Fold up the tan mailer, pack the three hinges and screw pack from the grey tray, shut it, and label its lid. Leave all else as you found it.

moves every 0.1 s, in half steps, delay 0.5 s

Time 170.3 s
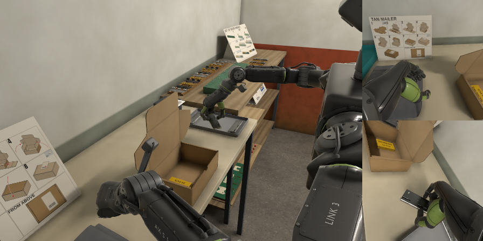C526 R530631517501600500403501474020t517522607i517570608m506545563r489543556l478542551e627585526 L465616380514582556597500477036t515479624i521428626m504427625r488427621l473425610e529570287

R435500396498456501500e385514452
R436512402498464501500
R446538422500480500500
R457562445
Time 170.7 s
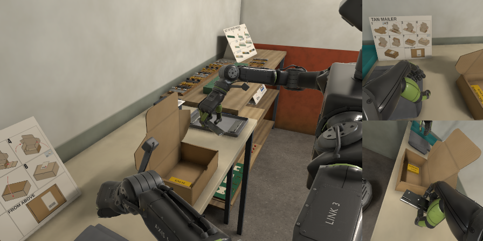C526 R526625491501600499424500435020t517522607i517570608m506545563r489543556l478542551e612588524 L465616380514582556597500477036t515479624i521428626m504427625r488427621l473425610e529570287

R477576471499500503500t499507497
R493580490
R501568502
R504550503
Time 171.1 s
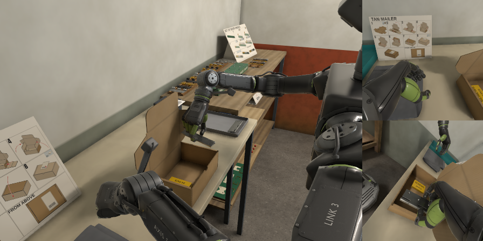C526 R513625467501600499451500413020t517522607i517570608m506545563r489543556l478542551e588591515 L465616380514582556597500477036t515479624i521428626m504427625r488427621l473425610e529570287

R503536501
R503530501
R503528501
R504526503
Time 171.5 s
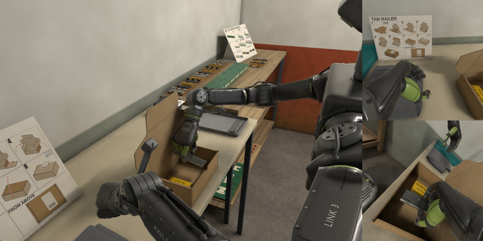C526 R504641456501600499457500410020t516522607i517570608m506545563r489543556l478542551e582599507 L465616380514582556597500477036t515479624i521428626m504427625r488427621l473425610e529570287

R504514503
R503502501
hold
hold
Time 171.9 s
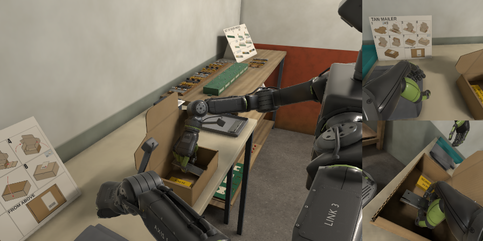C526 R504650456501600499456499410020t516522607i517570608m506545563r489543556l478542551e583603505 L465616380514582556597500477036t515479624i521428626m504427625r488427621l473425610e529570287

hold
hold
R504496503
hold
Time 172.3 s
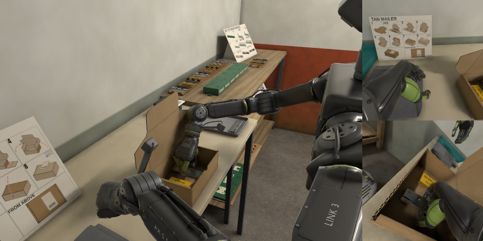C526 R505655456501600499456499410020t516522607i517570608m506545563r489543556l478542551e583605504 L465616380514582556597500477036t515479624i521428626m504427625r488427621l473425610e529570287

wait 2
R503498501t500503499i501496499
Rt501500500i500499500
Rt500498500i500502500
Rt499495500i499505499
Rt499494500i499508499m500499503r500498502l500499502
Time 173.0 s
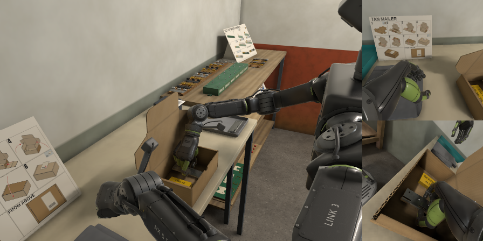C526 R505655457501600499456499410020t516522607i517570608m506545563r489543556l478542551e583605505 L465616380514582556597500477036t515479624i521428626m504427625r488427621l473425610e529570287

Rm500499506r500499503l500499503
Rr500498507l501498505
Rm500500506l500499503
Rt500500499m500500505r500500504l500500503
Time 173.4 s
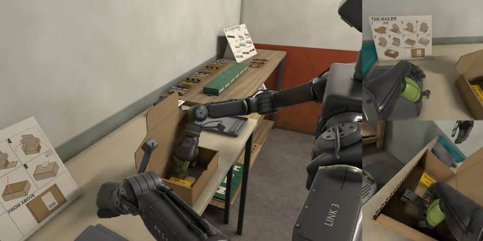C526 R505655457501600499456499410021t516522607i517570608m506545563r489543556l478542551e583605505 L465616380514582556597500477036t515479624i521428626m504427625r488427621l473425610e529570287

Rm500499505r500500502l500500502
R503486501r500500502
R504462503m500500501l501500501e496478511
R506432504l501500501
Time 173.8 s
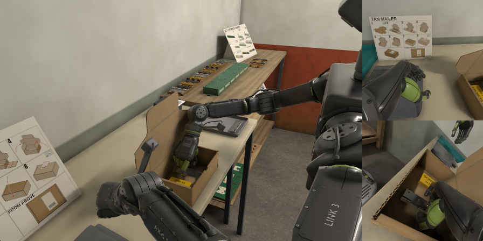C526 R505655457501600499456499410030t515516607i516578608m506544569r490541561l478540555e583605505 L465616380514582556597500477036t515479624i521428626m504427625r488427621l473425610e529570287

R509408505r500499501
R519400515500506500500
R532406538500514500500l500499501
R549432563499526498500
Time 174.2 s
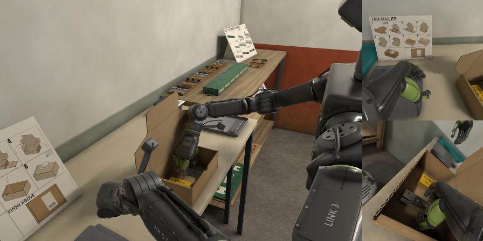C526 R505653457501600499456499410029t516516607i516578608m506543574r490541565l478540558e583604505 L465616380514582556597500477036t515479624i521428626m504427625r488427621l473425610e529570287

R563468587499538498500
R570494601499546498500
R571502603500550500500e618478544
R569508602500550500500
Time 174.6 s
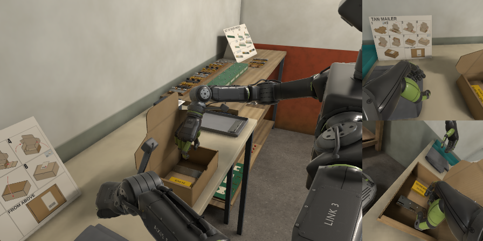C526 R507634459500600499453499412029t516516607i516578608m506544574r490540566l479540559e584596510 L465616380514582556597500477036t515479624i521428626m504427625r488427621l473425610e529570287

R564514602501550497500
R563520605501554497500
R560524604500554500500
R562526603500554500500
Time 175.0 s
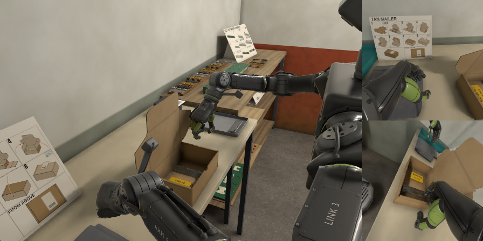C526 R520628479500600499429500430029t516516607i516578608m506544574r490540566l478539559e603592521 L465616380514582556597500477036t515479624i521428626m504427625r488427621l473425610e529570287

R562524603502554499500
R560524604502554499500
R560526604502554499500
R560526602500554500500
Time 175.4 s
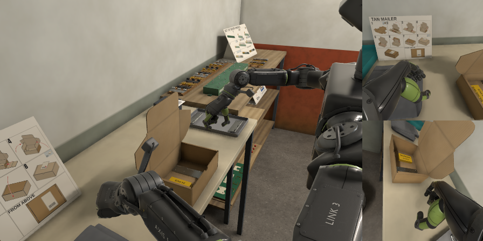C526 R534632501501600499407500463029t516516607i516578608m506544574r490540566l478539559e627586526 L465616380514582556597500477036t515479624i521428626m504427625r488427621l473425610e529570287

R558524599500552500500
R551520584502544499500
R540514567502536499500
R526508543502524499500
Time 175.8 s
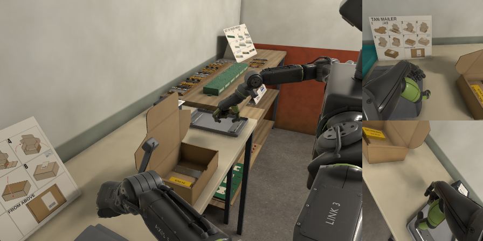C526 R547638524501600499400501503029t516516607i516578608m506544574r490540566l478539559e645578525 L465616380514582556597500477036t515479624i521428626m504427625r488427621l473425610e529570287

R511504517
R504500503
hold
hold
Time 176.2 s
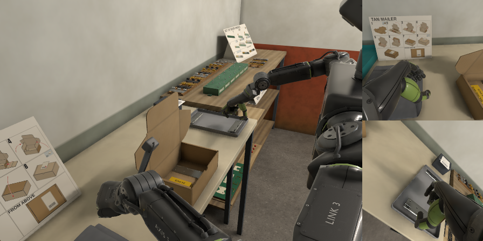C526 R559643544501600499408501538029t516516607i516578608m506544574r490540566l478539559e653571523 L465616380514582556597500477036t515479624i521428626m504427625r488427621l473425610e529570287

hold
R501498497
R500498496
hold
hold
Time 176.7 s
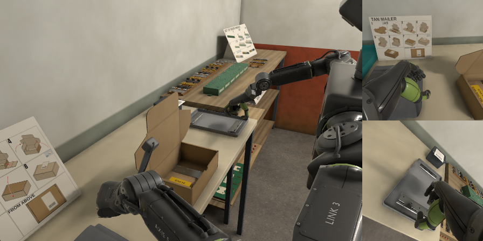C526 R561644548501600499411501545029t516516607i516578608m506544574r490540566l478539559e654570523 L465616380514582556597500477036t515479624i521428626m504427625r488427621l473425610e529570287

hold
R495500498505500511500t500494508i499509513
R488500499511500522500t500490515i499511517
R490502498512500523500t502490514
R490504498510500520500t499495508
R494510496506500513500
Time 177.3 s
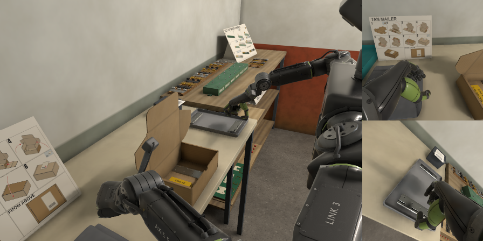C526 R561644547501600499411501545029t516516607i516578608m506544574r490540566l478539559e654570523 L465616380514582556597500477036t515479624i521428626m504427625r488427621l473425610e529570287

R498516496
R499516498t500499500
R500514500t500498500
R492508506
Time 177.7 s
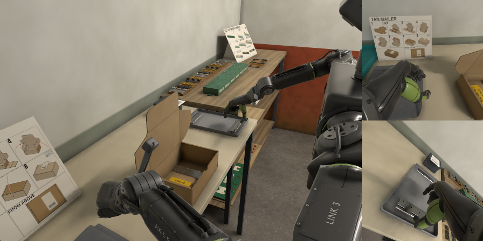C526 R559645548489599505411488544044t516507620i515589624m506544574r490540566l478539559e655569523 L465616380514582556597500477036t515479624i521428626m504427625r488427621l473425610e529570287

R482502509
R477498512
R477498512t499501500
R477498512
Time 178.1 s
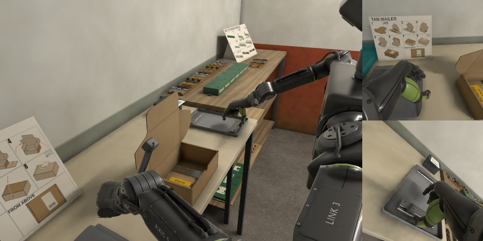C526 R557648547484598508412482544046t515505623i515589624m506544574r490540566l478539559e655571523 L465616380514582556597500477036t515479624i521428626m504427625r488427621l473425610e529570287

R480496510t498501500
R494484505497500495500
R510474497494500487500
R522478491490500480500t501500500
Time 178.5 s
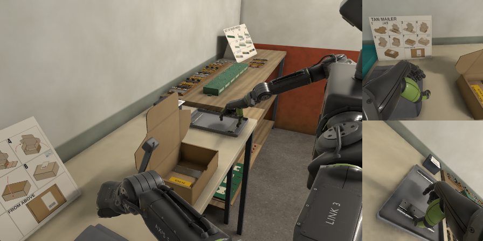C526 R553649549484598508412482544048t515504623i515589624m506544574r490540566l478539559e652574523 L465616380514582556597500477036t515479624i521428626m504427625r488427621l473425610e529570287

R525488488488500475500
R518494491491500482500
Rt501500500
hold
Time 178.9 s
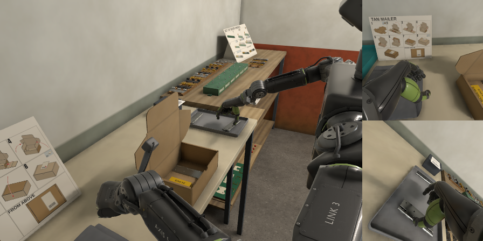C526 R551647551487599506411486544047t513504623i515589625m506544574r490540566l478539559e649577524 L465616380514582556597500477036t515479624i521428626m504427625r488427621l473425610e529570287

hold
Rt501505495i500492488
Rt501510487i501489483
Rt501510484
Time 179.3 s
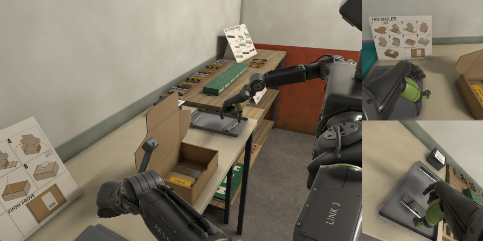C526 R555645549501600499411501545047t514504623i515589625m506544574r490540566l478539559e649575524 L465616380514582556597500477036t515479624i521428626m504427625r488427621l473425610e529570287

Rt500506496i500499500
Rt500509498i501492498m500500498r500501498l501500498
Rt499501499i500498498m500499500r500501500l501500500
Rt500506496i501493495m500500498r500500498l501500499
Rt500497496i499505499m500500501r500500501l500500501
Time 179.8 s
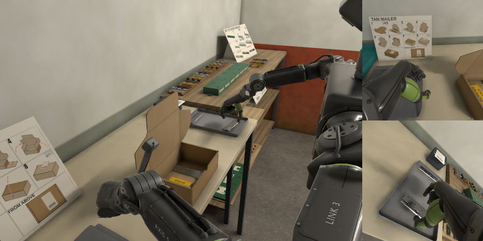C526 R555645549501600499411501545036t516510618i515579614m506544574r490540566l478539559e649575524 L465616380514582556597500477036t515479624i521428626m504427625r488427621l473425610e529570287

hold
Ri499505501
Rm500500501
hold
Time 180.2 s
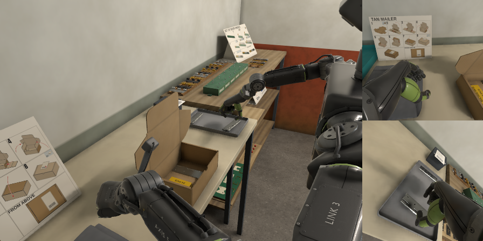C526 R555645549501600499411501545023t516520611i516573608m506543573r490540565l479539558e649575524 L465616380514582556597500477036t515479624i521428626m504427625r488427621l473425610e529570287

R503506501500506500500
R507520505500516500500
R510530506500522500500
R510530506500520500500
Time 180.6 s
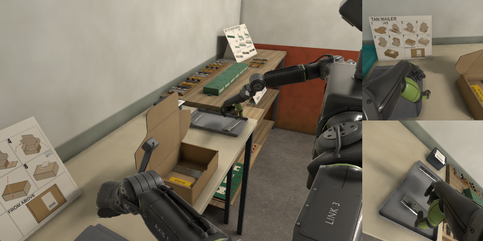C526 R555645549501600499411501545028t516517607i516578608m506543574r490540566l479539559e649575524 L465616380514582556597500477036t515479624i521428626m504427625r488427621l473425610e529570287

R506526504500514500500
R504522503
R502518499
R502516499e492504502
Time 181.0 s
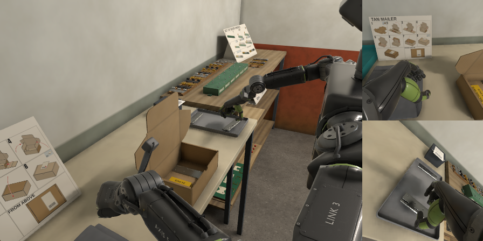C526 R556648550501600499414501552028t516517607i516578608m506543574r490540566l479539559e648576524 L465616380514582556597500477036t515479624i521428626m504427625r488427621l473425610e529570287

R502512499e496498502
R502506499
Rt500499500
hold
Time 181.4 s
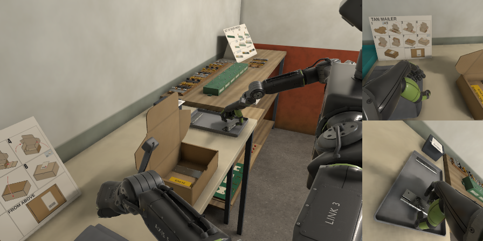C526 R557654551501600499419501559028t516517607i516578608m506543574r490540566l479539559e647579524 L465616380514582556597500477036t515479624i521428626m504427625r488427621l473425610e529570287

hold
Rt501504500i501495500
hold
Rt501504500i501495500
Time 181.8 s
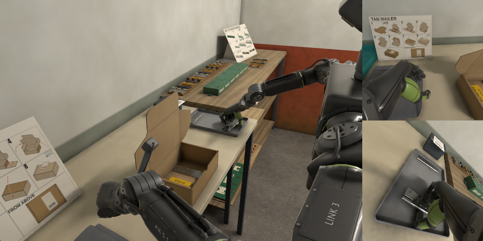C526 R557657551501600499419501559028t516517607i516578608m506543574r490540566l479539559e646579525 L465616380514582556597500477036t515479624i521428626m504427625r488427621l473425610e529570287

Rt500503500i500495500
Rt499498500i500495500
Ri500495500
Rt500500499i500499499
Rt501504499i501498499m500500497r500500498l500500498
Rt501505499i500499499r500500497
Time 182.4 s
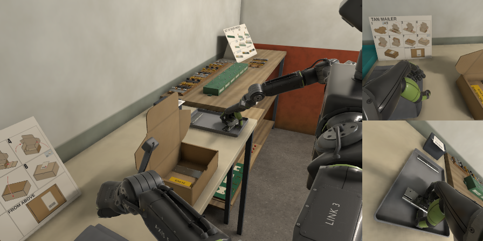C526 R557657551501600499419501558023t517520607i517573608m506543574r490540566l479539559e647579525 L465616380514582556597500477036t515479624i521428626m504427625r488427621l473425610e529570287

Rt500505499i500497499m500500497l501500497
R500494500t500504499i500496499m500500497r500500497
R500486500m500500497r500500497l501501498
R500480500m500500497
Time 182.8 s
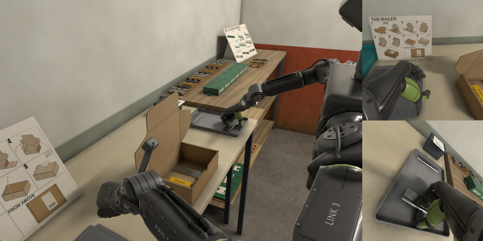C526 R557657551501600499419501558022t516519607i517569608m506543574r490540566l479539559e647579525 L465616380514582556597500477036t515479624i521428626m504427625r488427621l473425610e529570287

R501478497t500504499i501494498m500500497r500501498l500501498
R501470497
R502458499t500505498i501493497m500501497r500501497l500501498
R502450499
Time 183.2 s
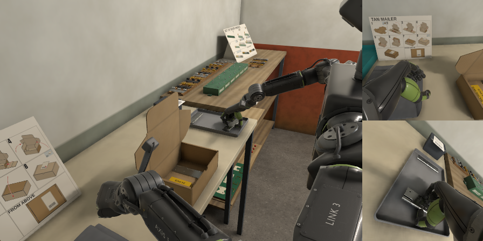C526 R557657551501600499419501558020t517522606i517570608m506543570r490540563l479539556e647579524 L465616380514582556597500477036t515479624i521428626m504427625r488427621l473425610e529570287

R501448497
R500458500m500501498r500501498l500501498
R502478499
hold
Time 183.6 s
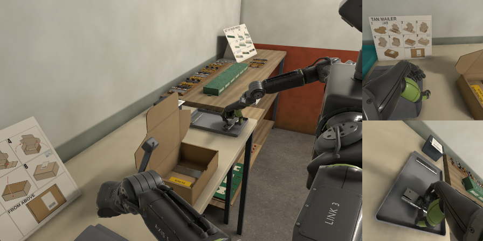C526 R557653551501600499419501558019t517522607i517570608m506544567r490541560l479540554e648577525 L465616380514582556597500477036t515479624i521428626m504427625r488427621l473425610e529570287

hold
R486488467500480500500
R468476431500458500500
R456468408500446500500
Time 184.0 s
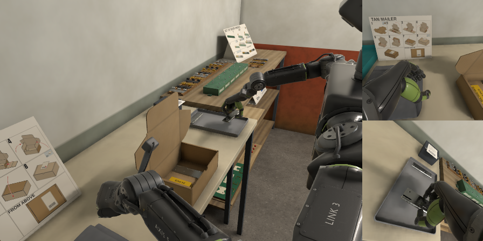C526 R557644551501600499419501559020t517522607i517570608m506545565r490541558l478541553e649574524 L465616380514582556597500477036t515479624i521428626m504427625r488427621l473425610e529570287

R456468401500440500500
R454466398499438503500
R453466396498438501500
R453466396498436501500
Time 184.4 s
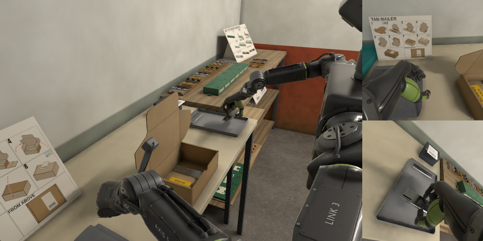C526 R556642548501600499416501554020t517522607i517570608m506545563r490542557l478542551e649574524 L465616380514582556597500477036t515479624i521428626m504427625r488427621l473425610e529570287

R454466398498436501500e436522507
R454466398498436501500
R454466398500438500500
R450470395501438502500
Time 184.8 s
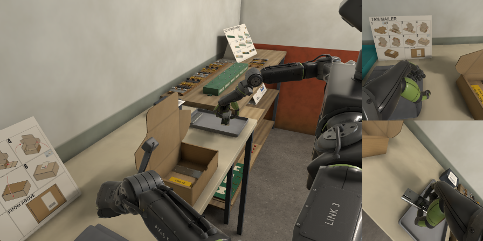C526 R546635528501600499401501513020t517522607i517570608m506545563r490542557l478542551e645576525 L465616380514582556597500477036t515479624i521428626m504427625r488427621l473425610e529570287

R445476393499440503500
R439484390498442501500
R435492392498448501500
R436498393500454500500e382510456
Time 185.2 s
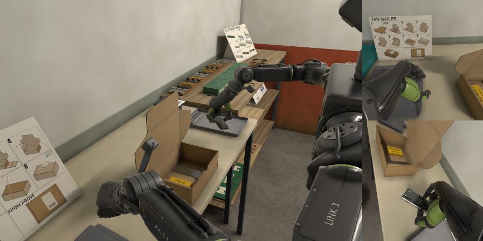C526 R535629506501600499406501466020t517522607i517570608m506545563r490542557l478542551e631582527 L465616380514582556597500477036t515479624i521428626m504427625r488427621l473425610e529570287

R436508398500458500500e387504447
R441526413498472501500
R450550431499488503500
R469572460
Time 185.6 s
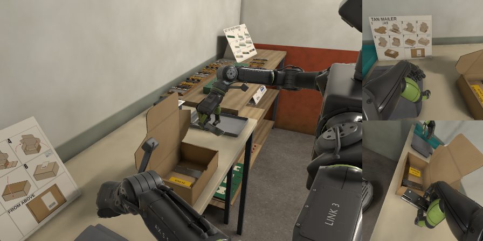C526 R523624483501600499431500428020t517522607i517570608m506545563r490542557l478542551e608588524 L465616380514582556597500477036t515479624i521428626m504427625r488427621l473425610e529570287

R488582486
R500570500
R503552501
R503536501500500500500
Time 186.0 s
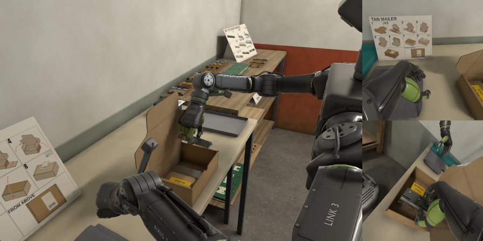C526 R508627461502600499456500410020t517522607i517570608m506545563r490542557l478542551e584590513 L465616380514582556597500477036t515479624i521428626m504427625r488427621l473425610e529570287

R503532501
R503528501
R504526503
R502514504
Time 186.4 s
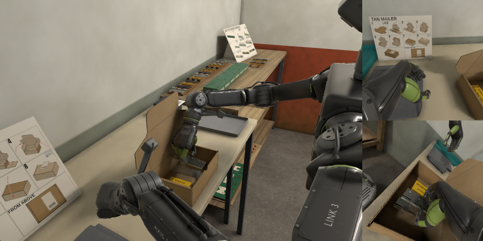C526 R503641455501600499457499410020t517522607i517570608m506545563r490542557l478542551e581598507 L465616380514582556597500477036t515479624i521428626m504427625r488427621l473425610e529570287

R503502501
hold
hold
hold
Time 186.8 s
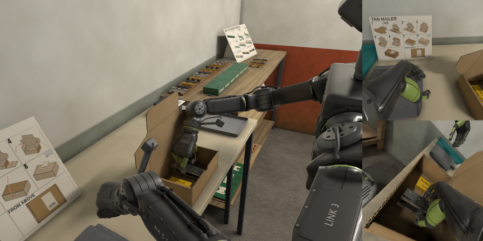C526 R504651455501600499457499410020t517522607i517570608m506545563r490542557l478542551e581602505 L465616380514582556597500477036t515479624i521428626m504427625r488427621l473425610e529570287

hold
hold
R504496503t498505498i501492497r500501499
hold
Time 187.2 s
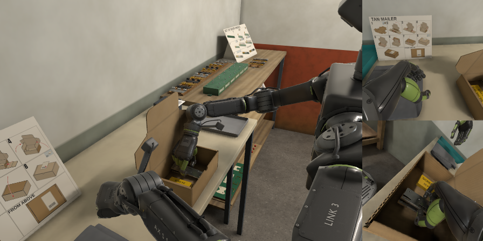C526 R504653455501600499457499410020t517522607i517570608m506545563r490542557l478542551e581603504 L465616380514582556597500477036t515479624i521428626m504427625r488427621l473425610e529570287

hold
R503498501
hold
R503498501t500503499i501496498
Rt501500500i500499500
Rt500498500i500502500
Rt498495500i499505500
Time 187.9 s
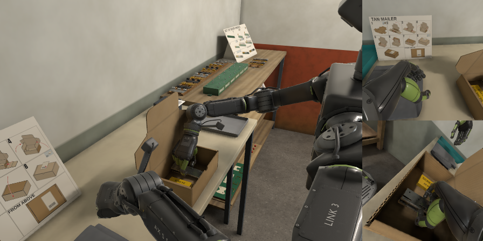C526 R504653455501600499457499410020t516522607i517570608m506545563r490543556l478542551e582603505 L465616380514582556597500477036t515479624i521428626m504427625r488427621l473425610e529570287

Rt499494500i499508499m500499503r500499502l500499501
Rm500498507r500497503l500500503
Rm500498507r500498506l500499503
Rm500500506r500499504l501498506
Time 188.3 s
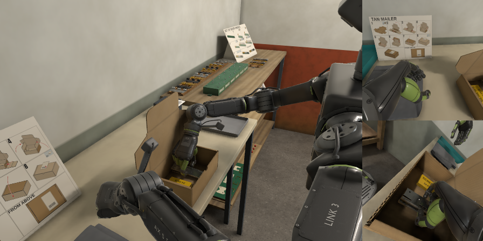C526 R504653455501600499457499410020t517522607i517570608m506545563r490543556l478542551e582603505 L465616380514582556597500477036t515479624i521428626m504427625r488427621l473425610e529570287

Rm500500504
Rt500501500i500499500m500500503r500500502l500500503
R503486501m500500502r500500502l500500502
R505462502r500500502
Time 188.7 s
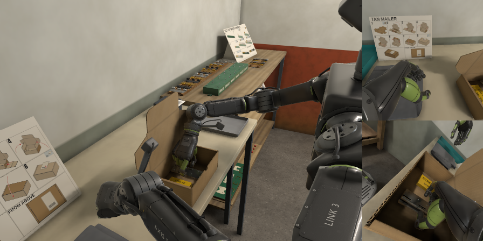C526 R504653455501600499457499410029t516516607i516577608m506544566r490542558l478541552e582603505 L465616380514582556597500477036t515479624i521428626m504427625r488427621l473425610e529570287

R506432504r500500502e497468517
R510408506r500500502e495456522
R521404521500506500500r500500502
R537414544500518500500
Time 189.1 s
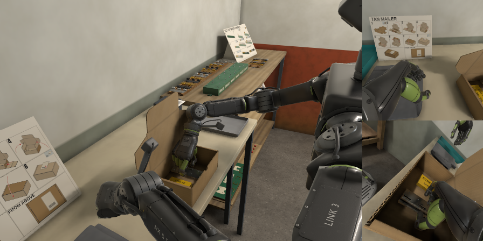C526 R504653455501600499457499410029t516516607i516578607m506543573r490540562l479540558e582603505 L465616380514582556597500477036t515479624i521428626m504427625r488427621l473425610e529570287

R553442572500530500500
R563474591499538498500
R565496604499544498500
R562502608500548500500
